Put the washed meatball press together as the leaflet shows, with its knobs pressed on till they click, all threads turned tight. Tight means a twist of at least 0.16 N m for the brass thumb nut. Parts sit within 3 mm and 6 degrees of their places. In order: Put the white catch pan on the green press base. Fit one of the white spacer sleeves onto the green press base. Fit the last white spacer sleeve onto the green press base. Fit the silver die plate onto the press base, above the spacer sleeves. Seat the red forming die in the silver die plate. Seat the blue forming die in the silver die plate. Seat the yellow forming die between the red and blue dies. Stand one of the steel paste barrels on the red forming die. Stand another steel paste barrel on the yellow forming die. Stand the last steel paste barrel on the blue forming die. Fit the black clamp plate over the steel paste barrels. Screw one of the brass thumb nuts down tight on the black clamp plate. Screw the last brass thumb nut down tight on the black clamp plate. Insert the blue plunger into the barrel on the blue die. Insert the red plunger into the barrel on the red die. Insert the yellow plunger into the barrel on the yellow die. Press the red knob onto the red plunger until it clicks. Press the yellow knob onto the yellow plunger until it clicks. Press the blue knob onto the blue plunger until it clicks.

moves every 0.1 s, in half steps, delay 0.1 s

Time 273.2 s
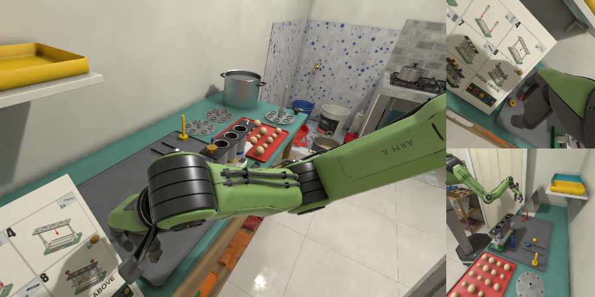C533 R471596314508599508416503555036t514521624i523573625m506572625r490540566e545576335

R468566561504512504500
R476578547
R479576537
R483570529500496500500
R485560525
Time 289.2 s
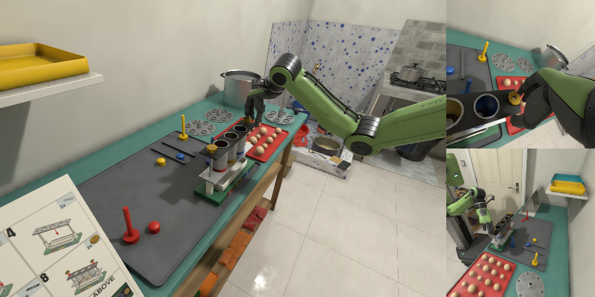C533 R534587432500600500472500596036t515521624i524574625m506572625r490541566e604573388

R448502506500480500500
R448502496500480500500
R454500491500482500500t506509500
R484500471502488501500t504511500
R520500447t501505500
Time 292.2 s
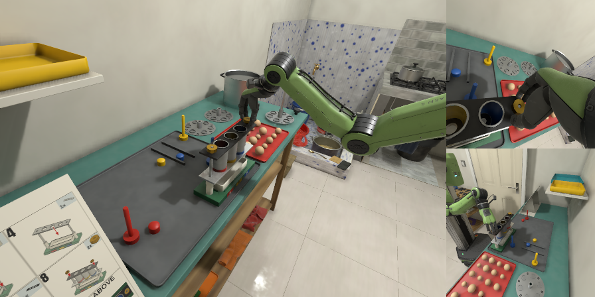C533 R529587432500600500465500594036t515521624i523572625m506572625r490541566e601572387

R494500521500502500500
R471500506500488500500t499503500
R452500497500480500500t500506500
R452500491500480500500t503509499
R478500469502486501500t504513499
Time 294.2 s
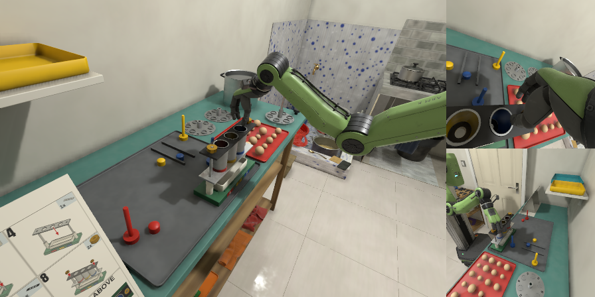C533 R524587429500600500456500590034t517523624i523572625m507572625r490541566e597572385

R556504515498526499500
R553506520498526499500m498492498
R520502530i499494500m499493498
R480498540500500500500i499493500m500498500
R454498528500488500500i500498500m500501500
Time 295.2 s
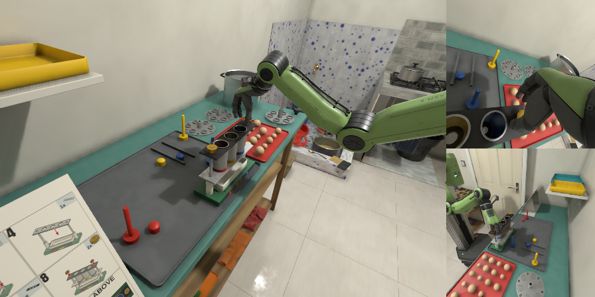C533 R523587434500600500458500591040t514517625i524572625m506572625r490541566e596569386

R545498464500508500500t500501500
R555500494500518500500
R556504515498526499500t498498501
R553504520498526499500m499492498
R520502530i499494499m499493499
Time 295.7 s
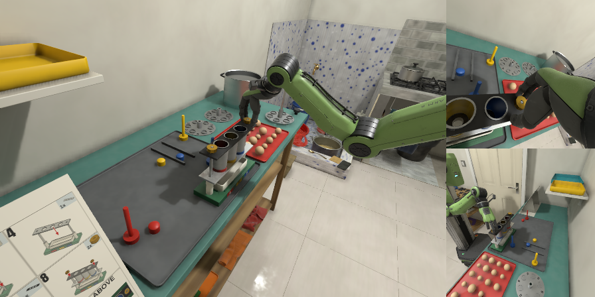C533 R531587429499600500466499594040t516522624i525577626m507577626r490541566e603574386

R480498540500500500500i499493499m500499500
R454498528500488500500i500498500
R448502506500482500500
R449500494500480500500i500501500
R454500491502480501500t507508499
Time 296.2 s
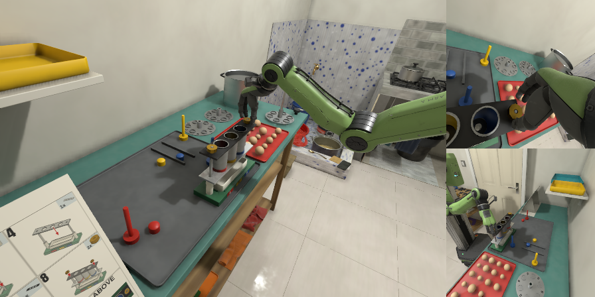C533 R528587435500600500465500594043t509514625i524572625m506572625r490541566e599570388

R482498471502486501500t506511499
R518498453500496500500
R544498468500508500500t500501500
R552500497500520500500t499499500
R555504514498526499500
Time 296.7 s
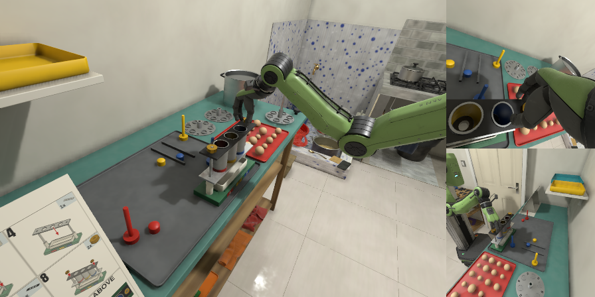C533 R526587428500600501458500591035t516523624i524572625m507574626r490541566e599573385

R551506518498526499500t499499500m499494499
R518502529i499495500m499495499
R481498538500500500500i499494500m500499500
R455498526500486500500i500498500
R449502504500480500500i499500500
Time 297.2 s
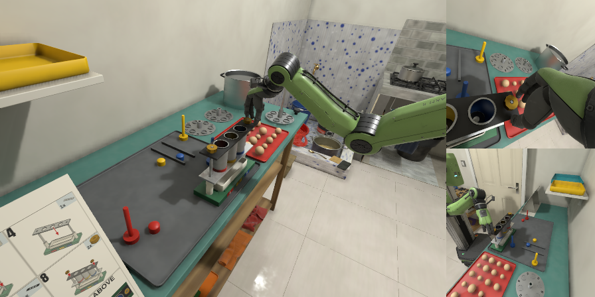C533 R533587435500600500471500596035t515522624i524572626m506571625r490541566e602572388

R449500494500480500500i500501500m500501500
R453500490502482501500t508508500
R480498473502488501500t507511500
R515498454
R544498465500508500500t500501500
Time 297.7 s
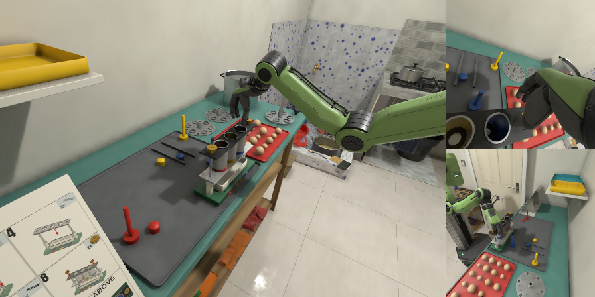C533 R523587431500600500457500590035t516522624i524572626m506572625r490541566e597572385

R554500495500518500500t498499500
R556502515500526500500t498498500
R552504517498526499500m499493499
R533502510501510496500i499495499
R508500503502490491500i498494499m500499500
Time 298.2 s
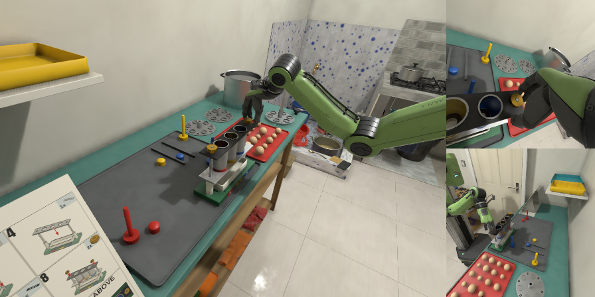C533 R534588431500600500470500595039t515522624i525577626m506573625r490541566e605574387

R486500499504476488500
R474500501505470486500
R474500501506470489500i501498500
R478500499506472489500
R482498497504476491500
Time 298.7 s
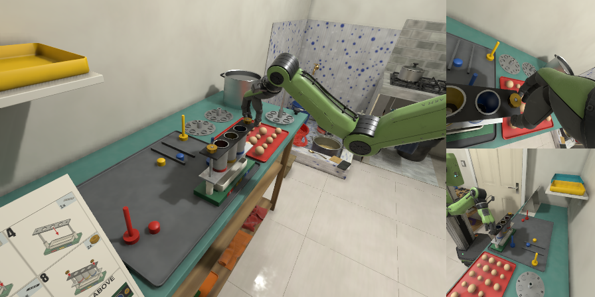C533 R532588432509600505454500589036t515521624i523573625m506572625r490541566e602573387

R486498499505482494500i500498500
R490500500502490497500
R497500500501496498500i500501500
hold
hold
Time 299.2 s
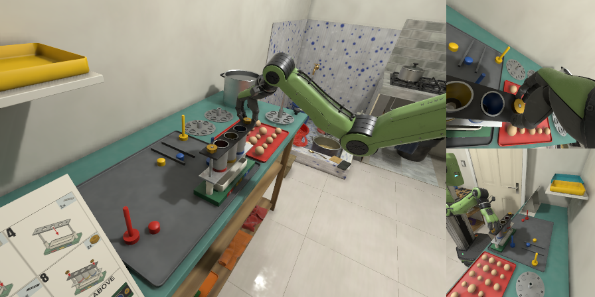C533 R529588432513599509442500582035t515521624i524571625m506572625r490541566e600572386

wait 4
Rt500505500i500495500m500495500
R497500500500498500500
Rt500505500i500495500m500495500
Rt500504500i500495500m500495500
Rt500504500i500495500m500495500
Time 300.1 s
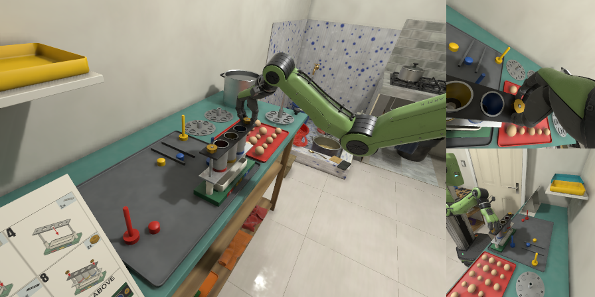C533 R529588432513599509442500581027t515526624i524568625m506567625r490541566e600572386

R500500500499502502500t500501500i500499500m500499500
R503500500496510505500t501514496i499493498m500494497r500500499
R503500500494518508500t503529489i498486495m499487493r500500497
R502500501493522512500t505538483i497481493m499482491
R503498502493524512500i497481493r500500497
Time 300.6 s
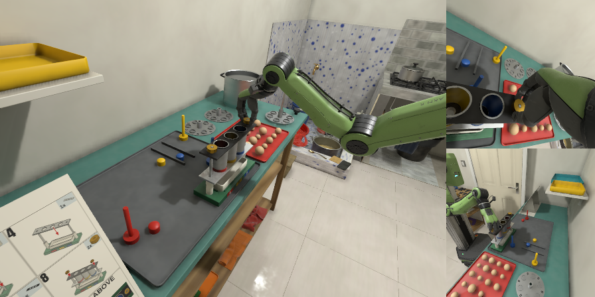C533 R529588432509600505451500587020t514529624i524565625m506564624r490541564e600572386

R503498502494526515500t505537483i497480493m500482492r500500497
R503498502494526515500
R502498501494524515500r500500497
R502498501495524514500
R502498501495524516500t507537483r500501497
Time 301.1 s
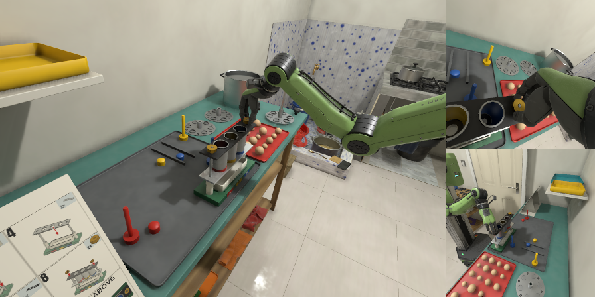C533 R529588432497600499469500595020t513529624i526563625m507564625r490541560e601572387

R503500500497524518500
R504500501498524519500
R504500501498522519500r500501498
R502500501499514512500
R500500500499506504500
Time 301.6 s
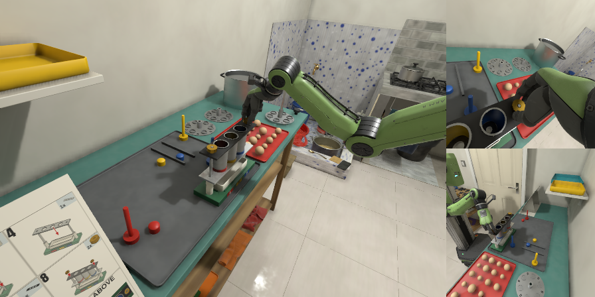C533 R530588432482598498489499599020t514529624i526564626m507564624r490542557e604574387

Rt508537483i495481492r500501499
hold
Rt506529488i496485494m499487495
Rt501511498i499495499m500496499
Rt498500500i501500500m500501500r500499501
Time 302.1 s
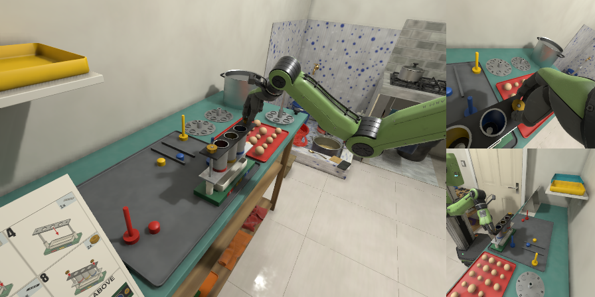C533 R530588432481598498490500599021t516528624i525565626m507563624r490543555e605574387

Rt498498500i501501500m500503500
Rt498498499i501503499m500504500
Rt499497499i500504499m501504500
Rt500493500i499507500m500509501r500499504
Rt500495500m500506501r500498506
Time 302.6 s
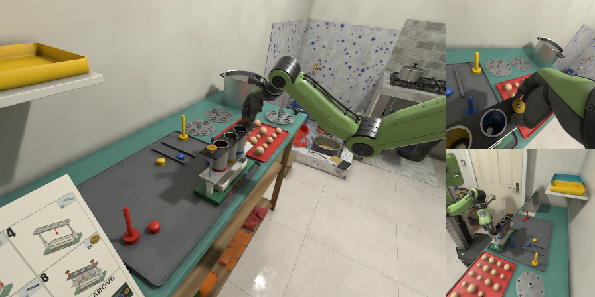C533 R529588432481598498490500600029t514524624i526568625m507568624r490542557e605574387

Rt501498500i499503500m499502501r500498506
Rr500499505
Ri499500500m500499500r500500504
hold
hold
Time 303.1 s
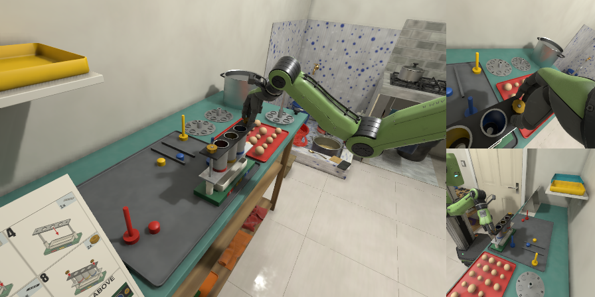C533 R529588432481598498490500599036t515521624i524573625m506572625r490540565e605574387

R497498500502490494500
R497498500504482485500
R497498500503476482500
R497500500503476482500
R496500499505476484500
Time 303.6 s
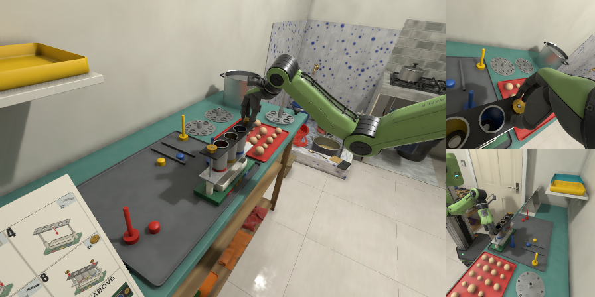C533 R529588432491600499477499597036t515521624i524573625m507572625r490540566e603573387

R498500503505478484500
R504500515503492490500
R507500528501504496500
R491500518500500500500
R468498503500488500500t500503500
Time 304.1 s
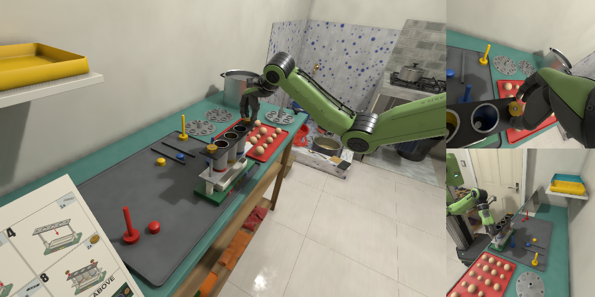C533 R530588435500600500468500595041t515517624i524573625m507572625r490540566e601571388

R452500494500480500500t501507500
R450500490500482500500t504510500
R479498472502488501500t504513499
R516496452t502509499
R544498465500508500500t500501500
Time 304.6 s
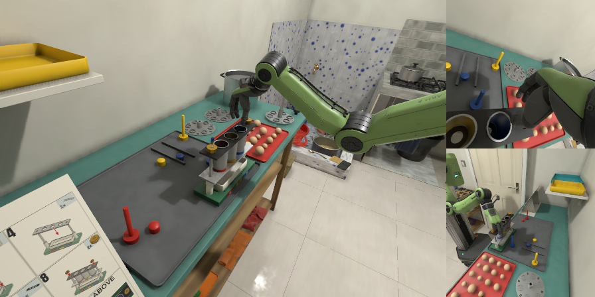C533 R522587431500600500456500590034t515523624i524573625m507572625r490540566e595570386

R554500495500520500500t500497500
R554504515500526500500t499497500
R552504517498524499500m499494499
R533502510499510494500i499495499m499496499
R506500502502490491500i499494499
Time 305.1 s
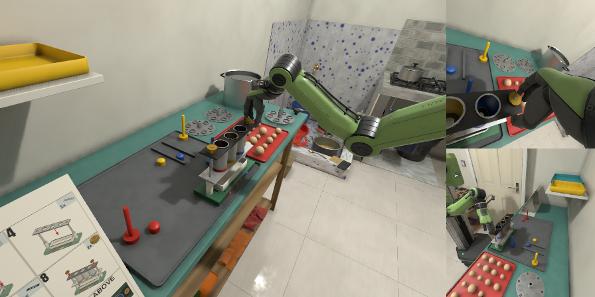C533 R535588431500600500471500596037t515522624i524575626m507573625r490540566e605574387

R483500500506476489500i500498500m499500500
R474500501507470488500m500501500
R474500501506470489500
R478498499506472489500
R482498497504476491500
